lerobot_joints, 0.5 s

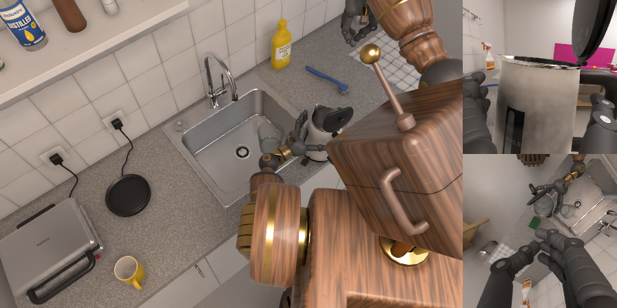R joints 111 -24 2 9 -112 -65, 664 44 1461, 0 0 -100, 0 100 0, 0, tips 0 -8 145, 23 2 146, 0 6 148, -23 2 146. L joints 6 3 78 107 -52 -13, 621 85 1058, 63 -76 12, -77 -64 0, 126, tips 0 87 138, 23 -86 139, 0 -86 139, -23 -86 139. Torso joints 936. Camera -159 215 2133, 51 15 -85, 15 -99 -8
{"right_j1.pos": 111.1, "right_j2.pos": -23.6, "right_j3.pos": 2.5, "right_j4.pos": 9.1, "right_j5.pos": -111.8, "right_j6.pos": -64.6, "right_grip.pos": 0, "right_thumb_x.pos": 0.0, "right_thumb_y.pos": -8.2, "right_thumb_z.pos": 144.9, "right_index_x.pos": 23.0, "right_index_y.pos": 2.1, "right_index_z.pos": 146.4, "right_middle_x.pos": 0.0, "right_middle_y.pos": 6.1, "right_middle_z.pos": 147.7, "right_ring_x.pos": -23.0, "right_ring_y.pos": 2.1, "right_ring_z.pos": 146.4, "left_j1.pos": 5.7, "left_j2.pos": 3.3, "left_j3.pos": 78.3, "left_j4.pos": 106.9, "left_j5.pos": -52.4, "left_j6.pos": -13.1, "left_grip.pos": 100, "left_thumb_x.pos": 0.0, "left_thumb_y.pos": 87.3, "left_thumb_z.pos": 137.6, "left_index_x.pos": 23.0, "left_index_y.pos": -85.7, "left_index_z.pos": 139.0, "left_middle_x.pos": 0.0, "left_middle_y.pos": -85.7, "left_middle_z.pos": 139.4, "left_ring_x.pos": -23.0, "left_ring_y.pos": -85.9, "left_ring_z.pos": 139.3, "t1.pos": 936.4}

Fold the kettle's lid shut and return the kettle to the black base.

{"right_j1.pos": 112.2, "right_j2.pos": -23.5, "right_j3.pos": 0.7, "right_j4.pos": 9.5, "right_j5.pos": -110.9, "right_j6.pos": -64.8, "right_grip.pos": 0, "right_thumb_x.pos": 0.0, "right_thumb_y.pos": -6.3, "right_thumb_z.pos": 143.9, "right_index_x.pos": 23.0, "right_index_y.pos": 2.0, "right_index_z.pos": 146.4, "right_middle_x.pos": 0.0, "right_middle_y.pos": 3.0, "right_middle_z.pos": 146.3, "right_ring_x.pos": -23.0, "right_ring_y.pos": 2.0, "right_ring_z.pos": 146.4, "left_j1.pos": 8.1, "left_j2.pos": 1.3, "left_j3.pos": 76.1, "left_j4.pos": 104.8, "left_j5.pos": -52.1, "left_j6.pos": -12.9, "left_grip.pos": 100, "left_thumb_x.pos": 0.0, "left_thumb_y.pos": 87.8, "left_thumb_z.pos": 137.4, "left_index_x.pos": 23.0, "left_index_y.pos": -84.8, "left_index_z.pos": 139.1, "left_middle_x.pos": 0.0, "left_middle_y.pos": -85.0, "left_middle_z.pos": 139.1, "left_ring_x.pos": -23.0, "left_ring_y.pos": -86.3, "left_ring_z.pos": 139.7, "t1.pos": 936.5}
